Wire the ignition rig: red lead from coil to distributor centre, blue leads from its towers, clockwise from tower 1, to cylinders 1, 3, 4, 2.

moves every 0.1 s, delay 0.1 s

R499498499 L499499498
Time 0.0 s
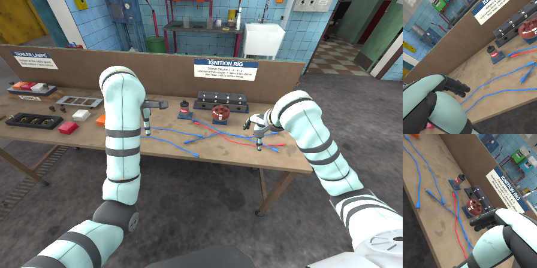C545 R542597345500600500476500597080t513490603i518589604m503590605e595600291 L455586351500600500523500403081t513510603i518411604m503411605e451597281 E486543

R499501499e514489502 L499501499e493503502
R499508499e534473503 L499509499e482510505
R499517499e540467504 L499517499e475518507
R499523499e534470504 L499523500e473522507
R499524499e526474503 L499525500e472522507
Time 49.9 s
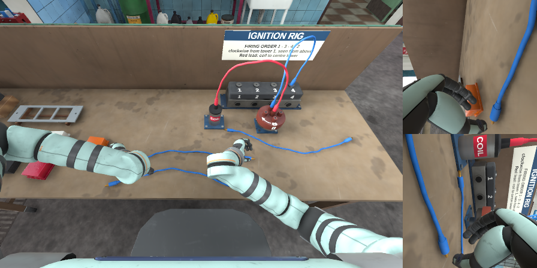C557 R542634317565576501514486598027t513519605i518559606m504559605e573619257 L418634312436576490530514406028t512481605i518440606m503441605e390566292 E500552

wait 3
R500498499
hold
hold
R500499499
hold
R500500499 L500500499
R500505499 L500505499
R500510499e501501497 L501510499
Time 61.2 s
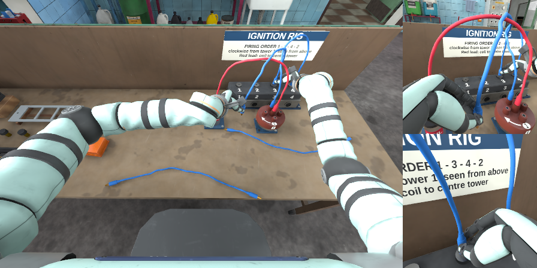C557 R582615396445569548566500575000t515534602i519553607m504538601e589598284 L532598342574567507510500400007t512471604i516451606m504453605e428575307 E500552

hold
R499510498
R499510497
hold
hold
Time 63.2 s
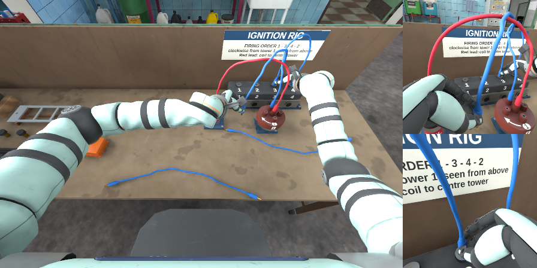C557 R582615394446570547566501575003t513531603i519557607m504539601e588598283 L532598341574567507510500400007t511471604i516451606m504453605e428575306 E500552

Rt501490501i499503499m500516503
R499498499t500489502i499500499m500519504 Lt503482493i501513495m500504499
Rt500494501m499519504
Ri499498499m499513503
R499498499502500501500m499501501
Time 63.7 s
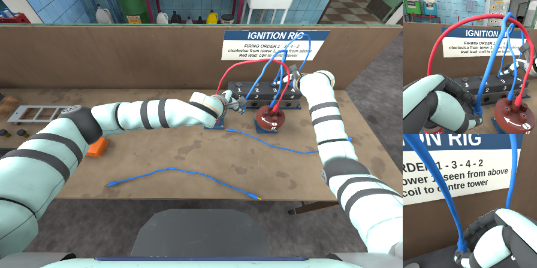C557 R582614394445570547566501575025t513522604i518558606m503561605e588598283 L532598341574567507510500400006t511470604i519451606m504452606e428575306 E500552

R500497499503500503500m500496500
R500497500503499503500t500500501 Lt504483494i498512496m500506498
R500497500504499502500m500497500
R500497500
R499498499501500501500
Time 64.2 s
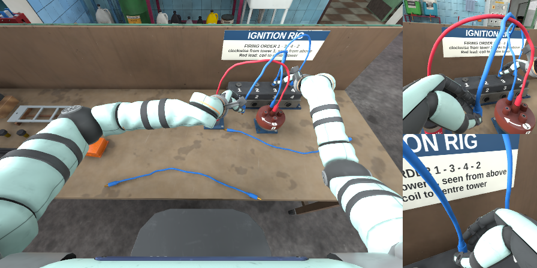C557 R582614395442565550565500576022t513522605i517557605m503557605e589598282 L532598341574567507510500400006t511470604i520451607m504452606e428575306 E500552

Lt505483494i497513495m500506497
Rt500503500i500497500m500497500
Rt500505500i500495500m500495500
R499498499t499505500m500495500
Rt499505500i500495500m500495500
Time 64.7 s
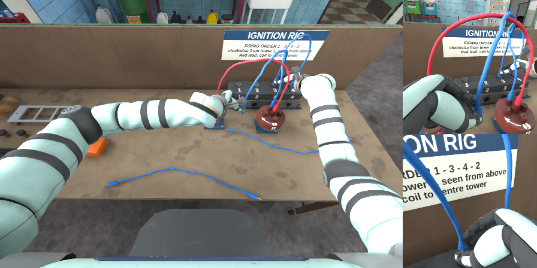C557 R582614395442564550565500576014t513526605i517553605m503553605e589598282 L532598341574567507510500400006t512470604i518450607m503453606e428575306 E500552

Rt500505500i500495500m500495500
Rt500505500i500495500m500494500
Rt500500499i500498500m500494500
Rt501507498i500496499m500498499
Rt502518494i500489496m501496497
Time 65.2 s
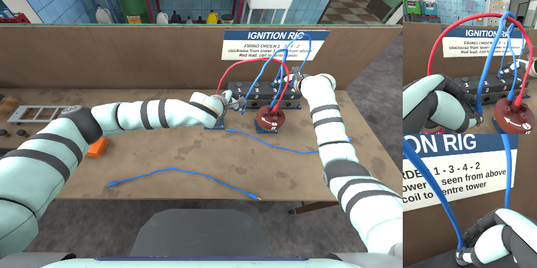C557 R582614395442564550565500576008t513527605i517549606m503547606e589598282 L531598341574567507510500400006t513470604i518450607m503454605e428575306 E500552

Rt503527488i499483492m501493495 Li499515494m500503498
Rt503529486i499482491m501491495
Rt503525489i499484493
Rt502519492i501487495m500492496
Rt503522490i501486494m500491495
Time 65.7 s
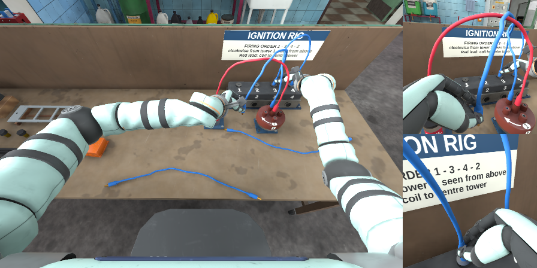C557 R582614395442564550565500576005t513530604i518548605m504548606e589598282 L532598341574567507510500400006t513470604i520450607m503454605e428575306 E500552

Rt502521492i498487495m500492497
Rt503525489i498485493m501491496
R499501499t503527487i498483492m501490495
R498504499t503528486i499482491
R498506499
R497507500i495483492m501489495
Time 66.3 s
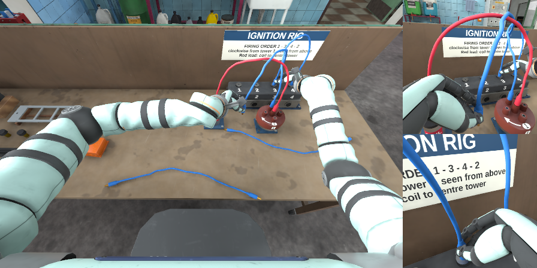C557 R582614395442563551565500576004t514531604i521548605m503548606e589599282 L532598341574567507510500400006t513470604i520450607m503454605e428575307 E500552

R497510500
R497512500
Rt502526488m500489495
hold
Rt503527486i502480491
R498514500
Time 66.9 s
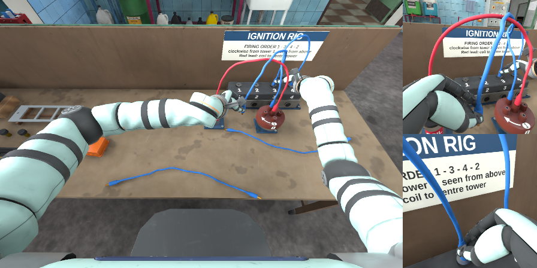C557 R582614396442563552565498576005t513531604i514549605m502548606e589599283 L532598342574567507510500400006t513470604i520450607m503454605e428575308 E500552

hold
R497511501
R497507501
R498502501
R498498501
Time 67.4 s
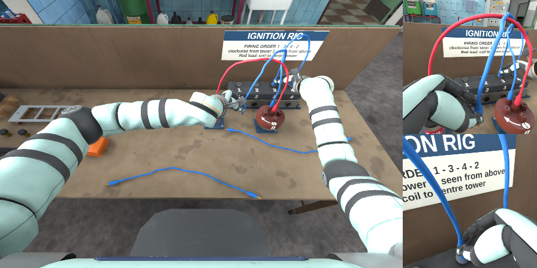C557 R582614396442563551565499576004t515531604i519549605m502548606e589599283 L532598342574567507510500400006t513470604i520450607m503454605e428575307 E500552

R498494500
R498494500
hold
hold
Li497516494m501503499
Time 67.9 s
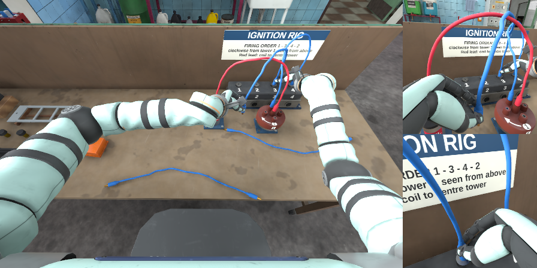C557 R582613395442564550565500576003t513531604i518548605m501547606e588598282 L531598341574567507510500400006t513470604i520450607m503454605e428575306 E500552

Rt503527487
R498496499t502519492i499488495m502494496
R498497499t500504498i500499498m501502498
Rt500492500i500508500m501508499
R500497498t500490500i500508500m500509500 L500499500
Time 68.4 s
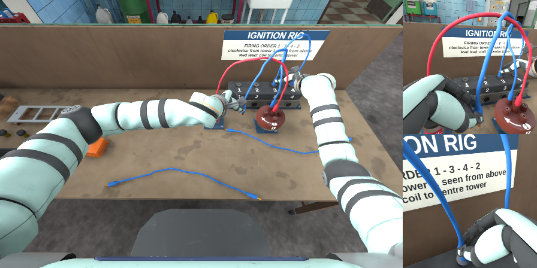C557 R582613395442564550565500576006t513530604i518550605m502549605e588598282 L531598341574567507510500400006t513470604i518450607m504454605e428575306 E500552

R505494494t500490501i500508501m501508501 L505499505500501500500
R511492488500499500500t500495500i500503500m501503500 L512500510500502500500
R518489479500497500500t500499500 L520502516500503501500
R521486471500495500500 L525502521500505501500
R521485463500491500500 L527503521500505501500e529488506
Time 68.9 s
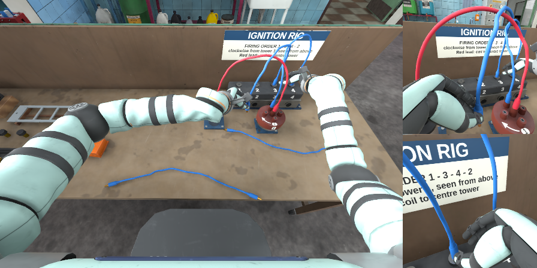C557 R588610388440564549563500578023t513521604i518557605m503557605e596599275 L539599347573568504506499400006t513470604i518450607m504454605e436572308 E500552

R520486458500487500500 L527505519501504501500e531489504
R521486457500484500500 L525507515501503501500t502483493
R522486458500483500500 L523508510500502500500
R524486459500483500500 L522510505
R526486460500483500500e519488482 L521513501
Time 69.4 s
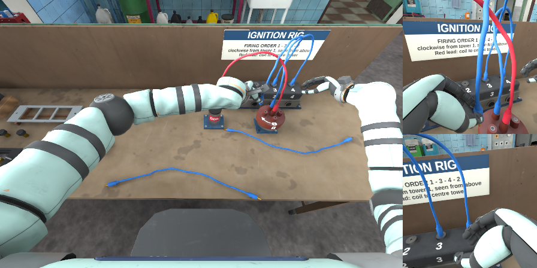C557 R599603366430564532541500591022t513522604i518557605m503557605e612595258 L553603356572569499499499400006t513470604i518450607m504454605e452569308 E500552

R526486463500484501500 L519512499
R523487467500486501500 L515509499
R517490474500489500500 L507504499t501485495i499514495m500501500
R511492482500492500500 Lt501488496i499512495
R505495490499495500500
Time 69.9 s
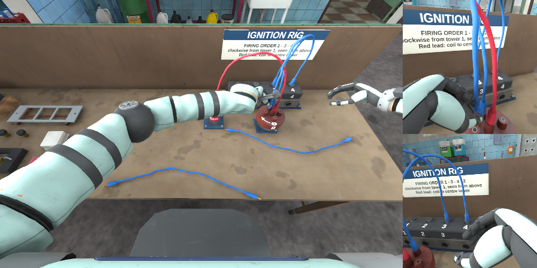C557 R611597348424564514518499598022t513522604i518557605m503557605e618589252 L561609356572569499499500400006t512470604i518450607m504453605e460571305 E500552

hold
Lt503487495i499511496
hold
hold
hold
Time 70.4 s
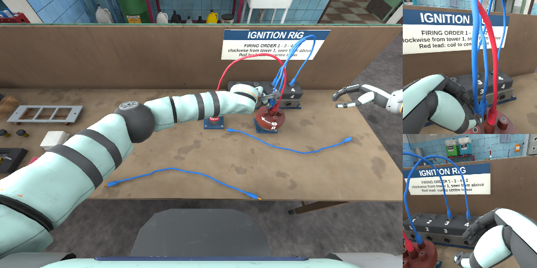C557 R612597347424564511515500599022t513522604i518557605m503557605e619588252 L561609356572569499500500400006t512471604i518450606m504454606e460571305 E500552

R499498499
hold
hold
L499498498501501503500
L499499498501502507500
L500500499501502510500
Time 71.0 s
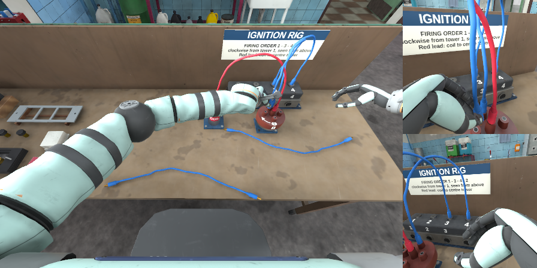C557 R612597347424564511515500599022t513522604i518557605m503557605e619588252 L561609356569573499498500400006t512471604i518450606m504454605e461570306 E500552

L500500499502502511500
L499499499502501510500e512487499
L499500499501501508500
L499501498
L498503498500500502500
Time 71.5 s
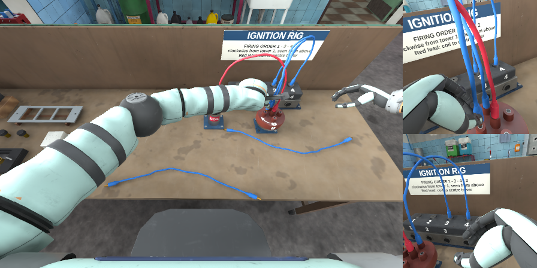C557 R612597347424564511515500599022t513522604i518557605m503557605e619588252 L561611356557582499495502400006t512471604i518450606m504454605e466565305 E500552

L498503499
L499503499
hold
hold
L499502499t503483494i499514495m500502499
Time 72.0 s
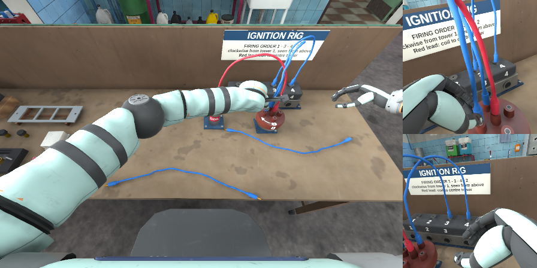C557 R612597347424564511515500599022t513522604i518557605m503557605e619588252 L561612356556583499496502400006t512471604i518450606m504454606e466566305 E500552

L499505499t504475489i499519492m500505497e504498499
L500506498t505472486i499522490m500507497e505497499
L500506498e505498499
L500507497e505499498
L501508497t503473487e506500497
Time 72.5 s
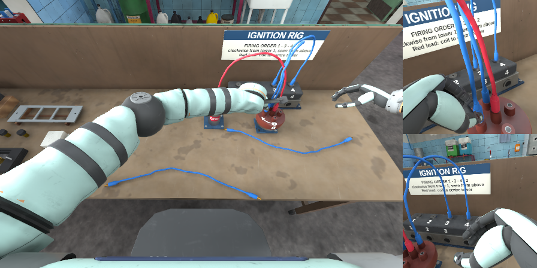C557 R613597347424564511515500599022t513522604i518557605m503557605e619588252 L561615357556583500496503400004t515469603i516449606m503455605e468564305 E500552

L501509497e507500497
L502511497t501475488m501507496e507501497
hold
hold
hold
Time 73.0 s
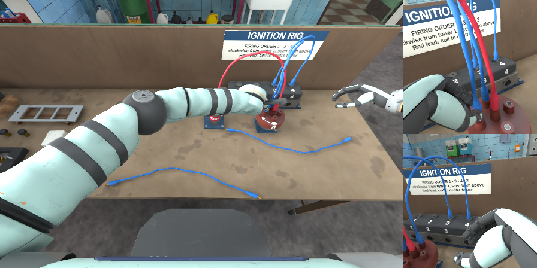C557 R613597347424564511515500599022t513522604i518557605m503557605e619588253 L561615357556583500496503400000t516467603i517448607m504462601e469563306 E500552

L500510497
L500510496
hold
hold
L500510496
L499510495
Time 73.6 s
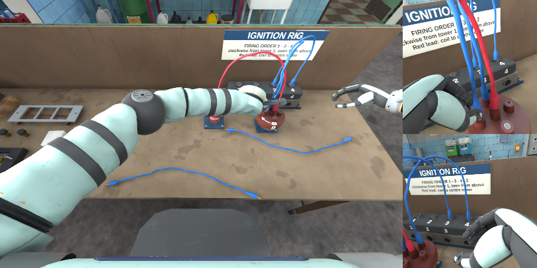C557 R613597347424564511515500599022t513522604i518557605m503557605e619588253 L561615357556583500496503400000t516466603i517447607m504462601e468563306 E500552

hold
L500510496
hold
hold
L500504498
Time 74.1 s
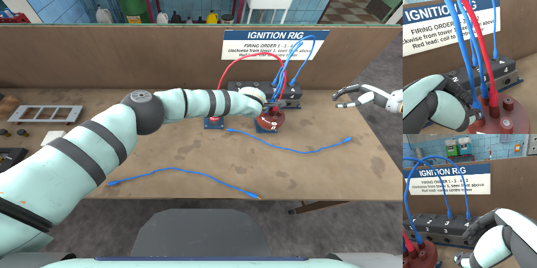C557 R613597347424564511515500599022t513522604i518557605m503557605e619588253 L561616356556583500496503400000t515465603i517446607m504462601e467563306 E500552

L500501499
L499499499
L499497499
L499497499
hold
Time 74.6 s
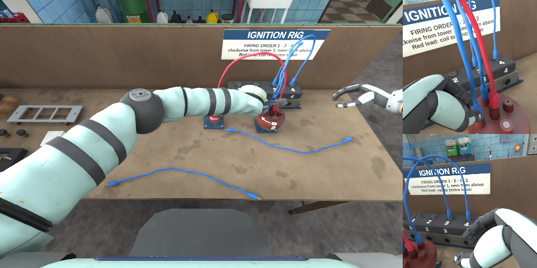C557 R612597347424564511515500599022t513522604i518557605m503557605e619588252 L561615355556583500496502400000t513467603i516447607m504462601e467562306 E500552

Lt503483492i500520492m500497501
Lt502490496i501515495m500495502
R498499498t500498500i500502500m500503500 Lt501493497i502511497m500496502
R492503493500501498500 L498499498t501497499i501504499m500500501
R485508487500501497500i500502500 L498499498t500499500i499499500m500502499
R477514480499501496500 Lt500500499i498498500m500501499
